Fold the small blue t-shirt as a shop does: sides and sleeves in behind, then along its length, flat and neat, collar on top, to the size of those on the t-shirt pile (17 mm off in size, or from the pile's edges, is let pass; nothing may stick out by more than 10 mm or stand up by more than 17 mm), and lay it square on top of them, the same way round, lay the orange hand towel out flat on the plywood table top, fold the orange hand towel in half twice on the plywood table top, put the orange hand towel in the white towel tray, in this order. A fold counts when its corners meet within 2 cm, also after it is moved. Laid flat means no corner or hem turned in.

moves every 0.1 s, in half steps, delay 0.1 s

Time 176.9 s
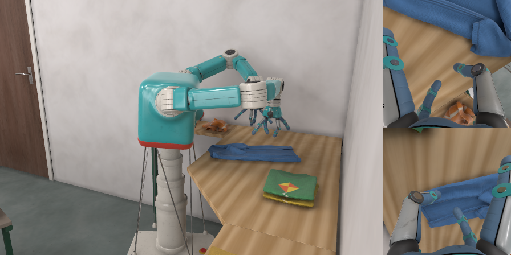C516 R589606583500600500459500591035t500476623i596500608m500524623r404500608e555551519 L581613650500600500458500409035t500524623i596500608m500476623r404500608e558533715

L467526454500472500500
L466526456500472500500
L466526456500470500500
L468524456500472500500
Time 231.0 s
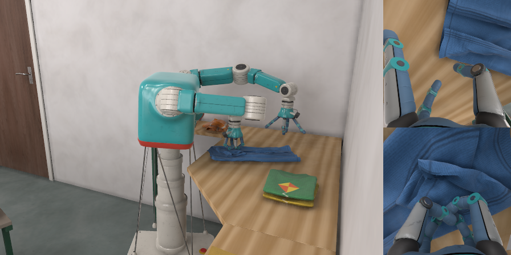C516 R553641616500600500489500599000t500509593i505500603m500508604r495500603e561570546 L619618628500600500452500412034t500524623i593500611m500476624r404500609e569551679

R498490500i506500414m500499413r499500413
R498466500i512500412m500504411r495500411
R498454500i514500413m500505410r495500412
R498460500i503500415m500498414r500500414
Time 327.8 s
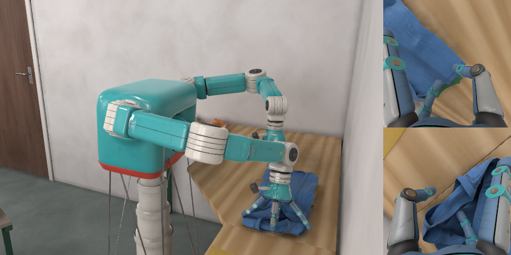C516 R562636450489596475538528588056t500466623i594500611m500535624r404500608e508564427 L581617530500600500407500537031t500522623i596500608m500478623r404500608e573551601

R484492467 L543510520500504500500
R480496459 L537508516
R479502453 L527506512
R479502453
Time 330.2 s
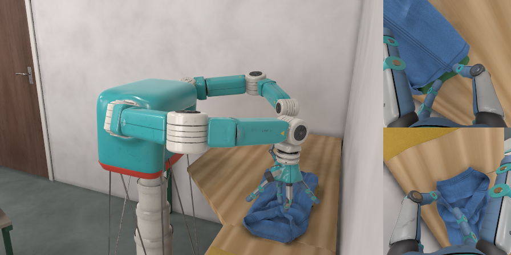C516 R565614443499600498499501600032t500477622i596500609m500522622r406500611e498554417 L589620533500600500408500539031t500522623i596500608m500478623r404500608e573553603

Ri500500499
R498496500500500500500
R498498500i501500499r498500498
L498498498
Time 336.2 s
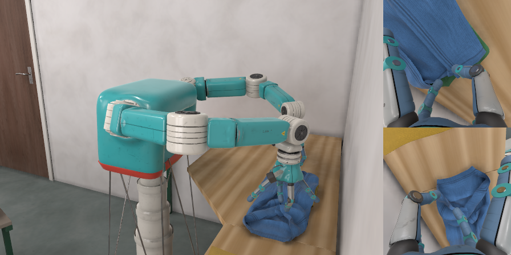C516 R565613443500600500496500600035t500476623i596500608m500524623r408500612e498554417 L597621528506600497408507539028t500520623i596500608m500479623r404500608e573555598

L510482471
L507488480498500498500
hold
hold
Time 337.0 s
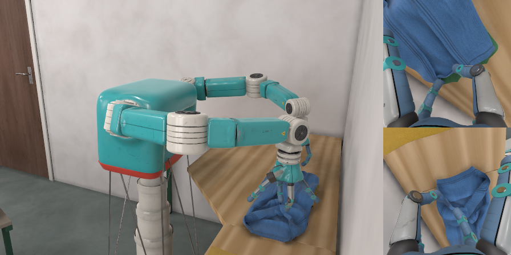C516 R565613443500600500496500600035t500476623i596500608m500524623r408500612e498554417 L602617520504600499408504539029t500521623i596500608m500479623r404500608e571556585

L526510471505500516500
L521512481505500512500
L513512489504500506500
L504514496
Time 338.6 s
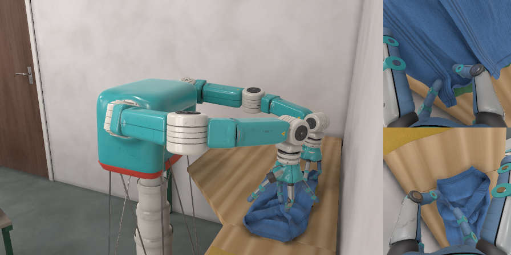C516 R565613443500600500496500600035t500476623i596500608m500524623r408500612e498554417 L606628516492600503408492539029t500521623i596500608m500479623r404500608e566565573

L491500518
L493484514500500500500
L496466508500500498500t500498499m500503499r501500501
L496454504500500496500t500494498i497500502m500509497r505500504
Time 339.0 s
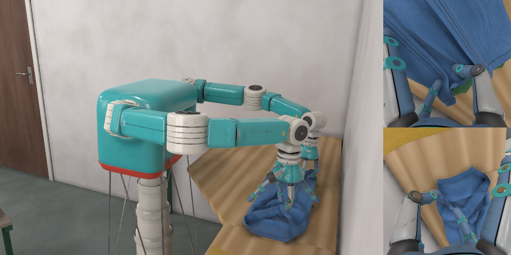C516 R565614443500600500496500600035t500476623i596500608m500524623r408500612e498554417 L605627519493600502408492539030t500521623i596500608m500478623r404500608e569563578

L494458502498500496500i496500504
L488464501498496496500t500498499i497500502m500504498r503500502
L478468499498494496500t500503501i501500499m500497501r498500499
L460470498498490496500t500506502i503500497m500492502r496500497
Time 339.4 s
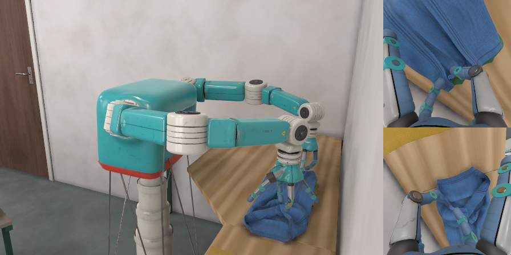C516 R565613443500600500496500600035t500476623i596500608m500524623r408500612e498554417 L604619519495600502408495538018t500516621i593500611m500485621r408500612e570559581

L444474497498486496500t500506502r496500497
L430478498498480496500e506468530
L426482498498480496500m500497501
L450488499498486498500
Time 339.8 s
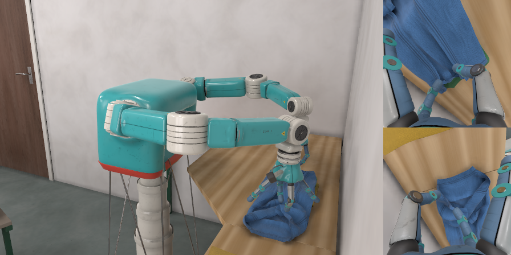C516 R565613443500600500496500600035t500476623i596500608m500524623r408500612e498554417 L591614519499600500404499526031t500523623i596500608m500478622r404500608e571551589

hold
L498498500
hold
B499500500
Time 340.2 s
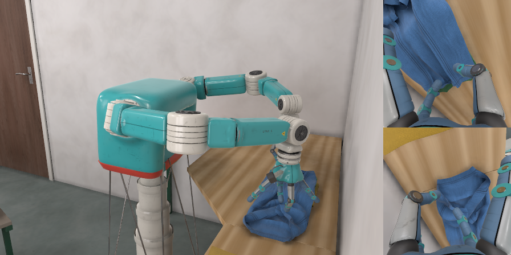C516 R565614443500600500496500600035t500476623i596500608m500524623r408500612e498554417 L587613518500600499402500522033t500523623i596500608m500477623r403500608e571550589

B493500495
B481500485
B467501472
R490492501 L492492500 B455501462
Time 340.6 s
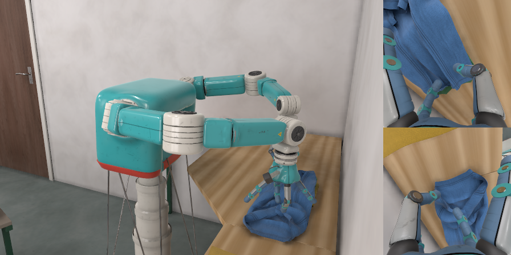C516 R558614443500600500499500600035t500476623i596500608m500524623r408500612e485554419 L581614517499600500403499525033t500523623i596500608m500477623r403500608e566550589

L494494500 B447500455
R498498500 B442499448
L498498500 B441499442
B442499438
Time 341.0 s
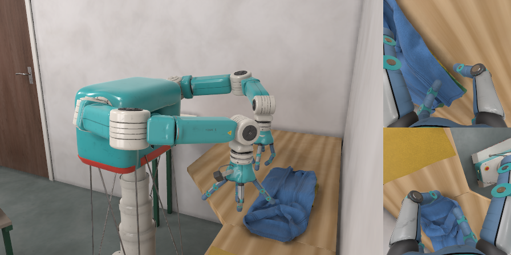C516 R525613444500600500509500600035t500476623i596500608m500524623r408500612e450554428 L556613516499600500406500534033t500523623i596500608m500477623r403500608e548551588

L498498500500502498500 B447497439
B456496443
B468496447
B481495455
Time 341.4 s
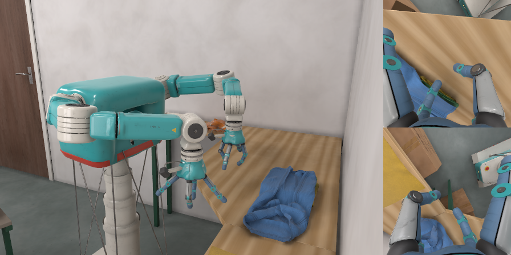C516 R498613447500600500518500598035t500476623i596500608m500524623r408500612e427554435 L535613516500600500410501543033t500523623i596500608m500477623r403500608e536550588

B494494466
B504493472
L502500500 B511492472
B517491469
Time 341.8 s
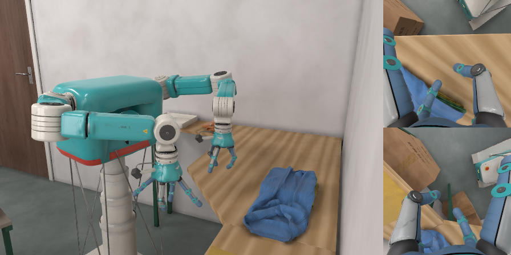C516 R481613441500600500529500596035t500476623i596500608m500524623r408500612e407554438 L526613505500600500416500554033t500523623i596500608m500477623r403500608e536550574

B522489467
L502498498 B526488464
B530486456
B533484451
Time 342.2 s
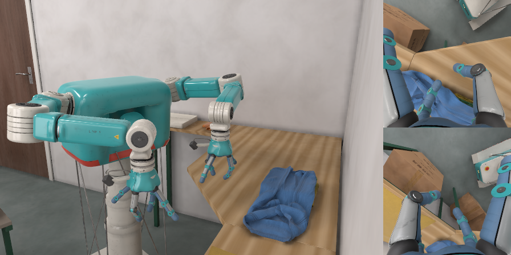C516 R468613428500600500543500590035t500476623i596500608m500524623r408500612e396554436 L522613485500600500424500565033t500523623i596500608m500477623r403500608e541550555

B535482448
B536480448
L498498500 B536478450
B534476455
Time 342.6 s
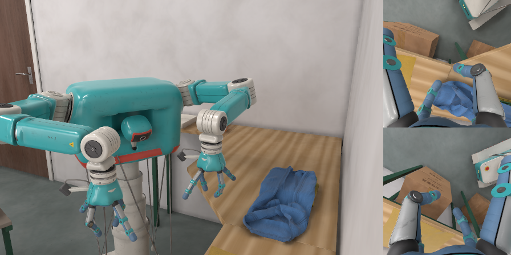C516 R445613410500600500564500577035t500476623i596500608m500524623r408500612e375554435 L511613452500600500442500582033t500523623i596500608m500477623r403500608e546550510

B530474463
B526472473
R500496502 B520471485
L502496504500498500500 B514469497
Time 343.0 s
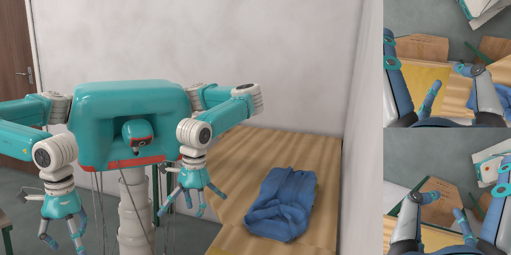C516 R428614400500600500575500566035t500476623i596500608m500524623r408500612e365554436 L500614431500600500456500590033t500523623i596500608m500477623r403500608e545550489

R500494504 B508468510
R502496504 B504467523
B503467528
B504469528
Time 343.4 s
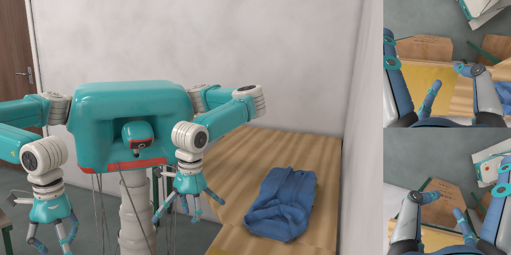C516 R428613397500600500576500565035t500476623i596500608m500524623r408500612e365554433 L500613427500600500456500590033t500523623i596500608m500477623r403500608e545550483

R496498500 B507469541
L502498502 B509470558
R504496500 B511471575
R506498500 L504498502 B513474585
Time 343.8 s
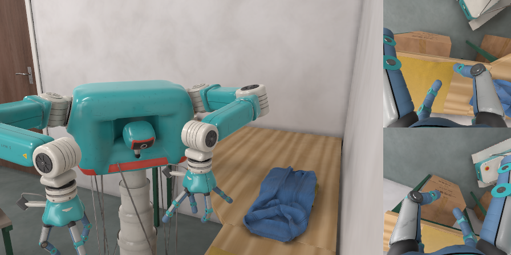C516 R437613393500600500572500570035t500476623i596500608m500524623r408500612e372554426 L507613428500600500451500587033t500523623i596500608m500477623r403500608e549550487

L502498500 B514476593
R502498500 B515479600
B516482602
R500498500500498500500 B517485603
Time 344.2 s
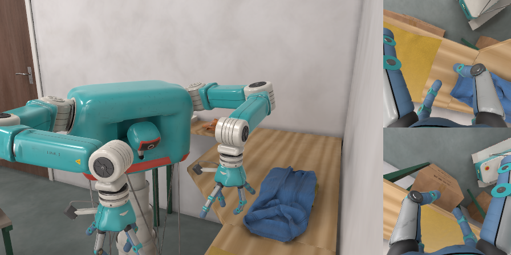C516 R470613390500600500554500584035t500476623i596500608m500524623r408500612e404554405 L531613440500600500433500574033t500523623i596500608m500477623r403500608e560550509

R500500500 B518489603
L500498502 B519492598
B518495592
B518498582
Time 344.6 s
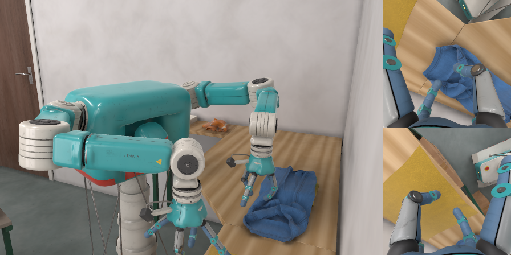C516 R503613394500600500534500594035t500476623i596500608m500524623r408500612e431554395 L551613456500600500418500557033t500523623i596500608m500477623r403500608e564550527

B517501572
B516504560
R498498500 L500498500 B514506548
R498498500500502500500 L500498498 B510508533
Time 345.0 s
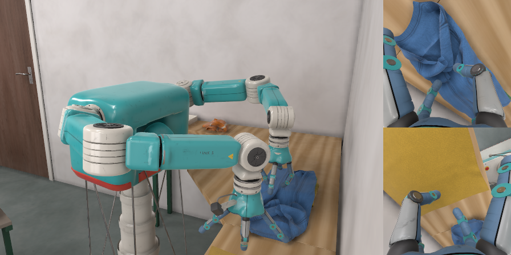C516 R537613405500600500510500599035t500476623i596500608m500524623r408500612e469554389 L569613477500600500407500536033t500523623i596500608m500477623r403500608e565550550

B507510519
R492494500 L494494500 B504511508
R494494500 L496496500
hold
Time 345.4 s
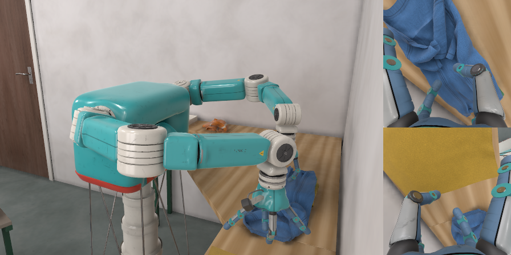C516 R546613408500600500505500600035t500476623i596500608m500524623r408500612e476554389 L574614482500600500405500531033t500523623i596500608m500477623r403500608e565550553

hold
hold
hold
hold
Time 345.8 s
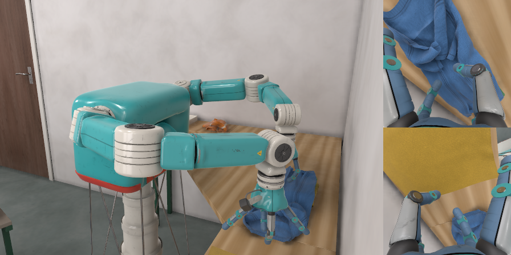C516 R545613408500600500506500600035t500476623i596500608m500524623r408500612e475554388 L574614481500600500405500531033t500523623i596500608m500477623r403500608e565550553

hold
L498504500500506500500m500501500 B500500500
L498510500500514500500t500499500
L498518498500522500500t500495498i499500501m500506498r501500501
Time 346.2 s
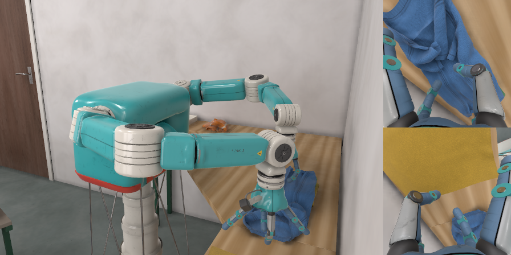C516 R545613408500600500506500600035t500476623i596500608m500524623r408500612e475554388 L573614481500600500406500533033t500523623i596500608m500477623r403500608e565551552

L498524496500528500500t500497500i501500500m500502500r501500500
L498526496500532500500t500496499i499500501m500506498
L498526498500532500500t500499501i501500500m500501501
L498526498500532500500t500497499i499500501m500505499
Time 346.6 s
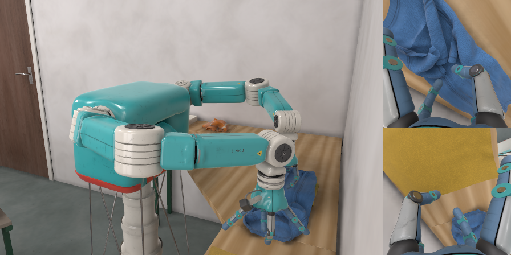C516 R545613408500600500506500600035t500476623i596500608m500524623r408500612e475554388 L573619480500600500414500551026t500519623i596500608m500481622r406500610e565554551

L498526498500530498500t500500501i501500500m500499501r497500497
L496522498500524498500r498500498
L496514500500518500500m500498501r496500496
L500504500500510500500
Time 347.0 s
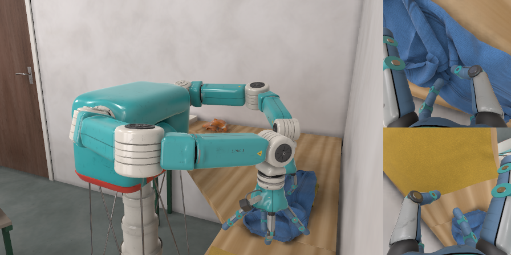C516 R545613408500600500506500600035t500476623i596500608m500524623r408500612e475554388 L573625479500600500427500568023t500518623i597500608m500482623r408500612e565558550

L500500500
hold
hold
L498496500498464500500t500499500m500501500
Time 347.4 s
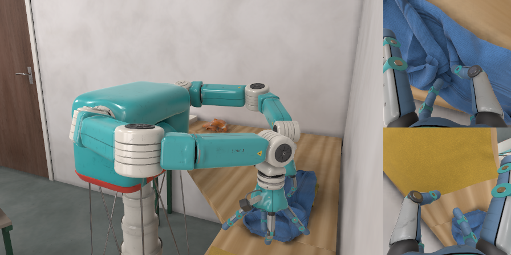C516 R545613408500600500506500600035t500476623i596500608m500524623r408500612e475554388 L573626479500600500430500571024t500519624i595500610m500481623r408500612e565559550

L498496500498428500500
L498496502500408500500
L498496502500398500500t500498500
L500496500500394500500t500495498i500500499m500506498r497500497
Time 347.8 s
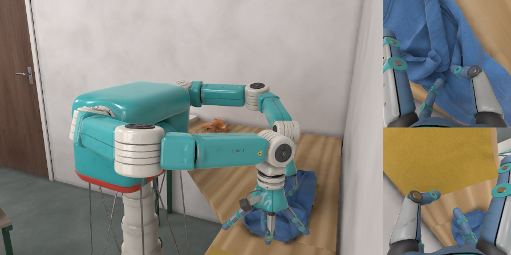C516 R545613408500600500506500600035t500476623i596500608m500524623r408500612e475554388 L573626479500600500406500535023t500518624i595500610m500482623r408500612e565558550

L500496500500394500500t500499500i501500499m500501500r496500497
L498498502500402500500t500496498i501500499m500505498r497500497
L498498502500412500500t500501501m500499501e498488496
L504502502500436500500i503500497r497500497
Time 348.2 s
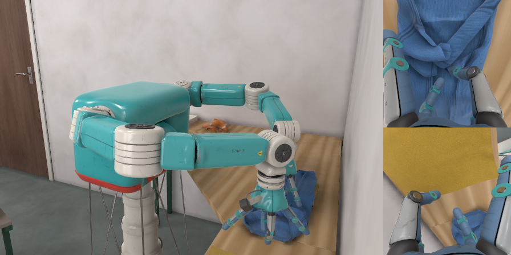C516 R545613408500600500506500600035t500476623i596500608m500524623r408500612e475554388 L573626479500600500412500453015t500514622i594500611m500485622r407500611e565557550

L508508502500460500500t500502501r498500498
L512518505500468500500r498500498
L514522505500472498500i502500498
L508526502500484498500r498500498
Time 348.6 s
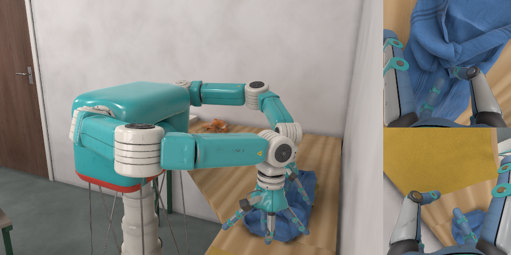C516 R545613408500600500506500600035t500476623i596500608m500524623r408500612e475554388 L576629480500600500431500427018t500516623i594500611m500484623r409500613e564558549

L500526500500494500500
L500520500i502500498
L500514502
L498506502
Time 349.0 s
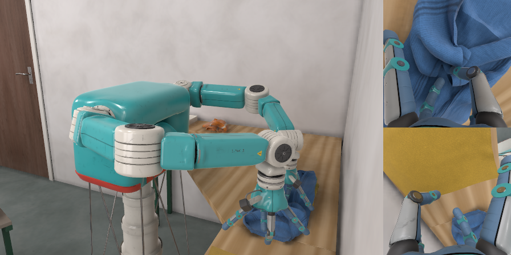C516 R545613408500600500506500600035t500476623i596500608m500524623r408500612e475554388 L576635480500600500435500424018t500516623i593500612m500484623r410500614e564561548

Li502500498
hold
Li502500498
Li502500498
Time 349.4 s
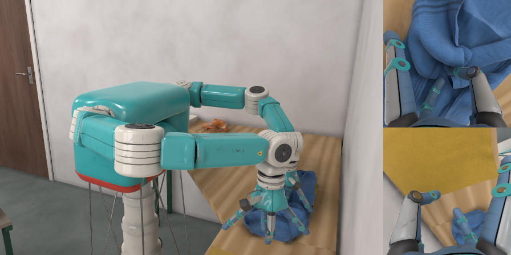C516 R545613408500600500506500600035t500476623i596500608m500524623r408500612e475554388 L576636480500600500435500424018t500516623i591500613m500484623r410500614e564561548

hold
hold
L500496502i504500497
hold
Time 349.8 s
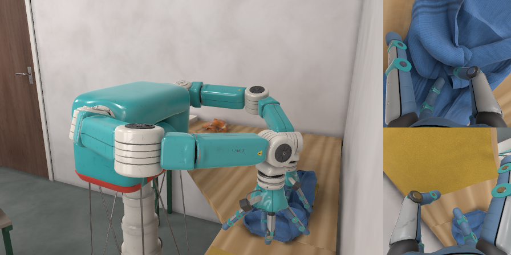C516 R545613408500600500506500600035t500476623i596500608m500524623r408500612e475554388 L576636480500600500435500424018t500516623i590500614m500484623r410500614e564561548

hold
Li503500497
Li503500497
Li503500497
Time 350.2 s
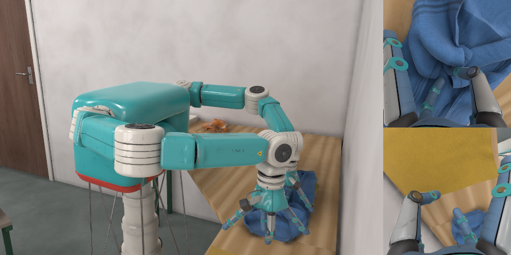C516 R545613408500600500506500600035t500476623i596500608m500524623r408500612e475554388 L576636480500600500435500424018t500516623i593500611m500484623r410500614e564561549

L498494500t500501500i502500498m500499500
L498488500500504500500
L496482500500508500500t500502500m500498500
L494480500500512500500i502500498m500498500
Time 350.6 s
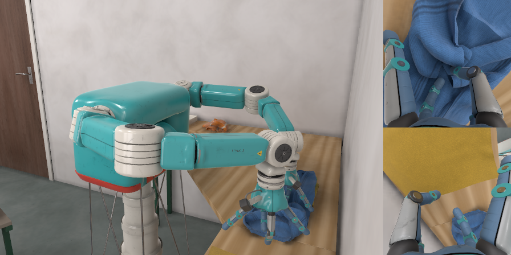C516 R545613408500600500506500600035t500476623i596500608m500524623r408500612e475554388 L576634480500600500434500425020t500517623i592500612m500483623r410500614e564560549

L490484499500516500500t500503500i504500496m500497500
L488492497500522500500
L486498495500524500500t500503500m500497500
L484500495500522500500
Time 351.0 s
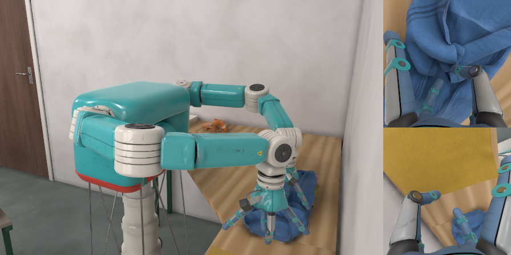C516 R545613408500600500506500600035t500476623i596500608m500524623r408500612e475554388 L575632479500600500424500435025t500520623i592500612m500481623r410500614e564560549

L488504497500514500500
L494510500498506500500
L498514502
L500512502500500500500
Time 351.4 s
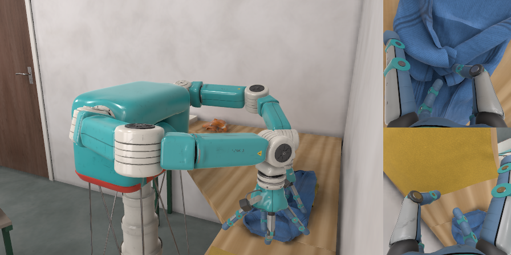C516 R545613408500600500506500600035t500476623i596500608m500524623r408500612e475554388 L573634479500600500418500442029t500521623i592500612m500479623r410500614e564561548

L498506500
L498502500
hold
hold
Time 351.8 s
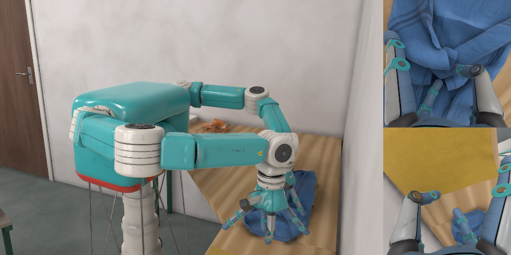C516 R545613408500600500506500600035t500476623i596500608m500524623r408500612e475554388 L573636479500600500418500442029t500521623i592500612m500479623r410500614e564562548

hold
hold
hold
hold
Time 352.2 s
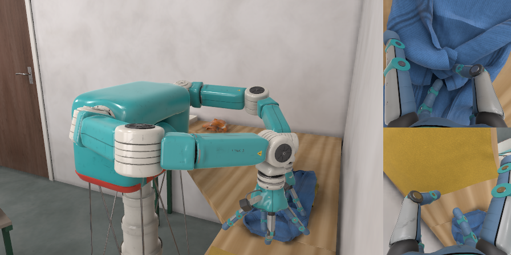C516 R545613408500600500506500600035t500476623i596500608m500524623r408500612e475554388 L573636479500600500418500442029t500521623i592500612m500479623r410500614e564562548

hold
hold
hold
hold
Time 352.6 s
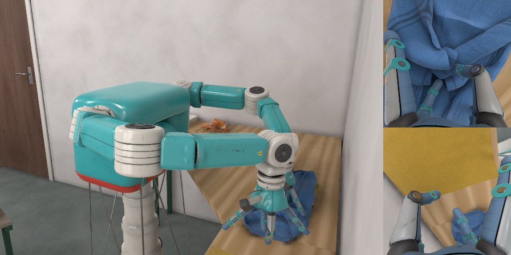C516 R545613408500600500506500600035t500476623i596500608m500524623r408500612e475554388 L573636479500600500418500442029t500521623i592500612m500479623r410500614e564562548

hold
hold
hold
hold
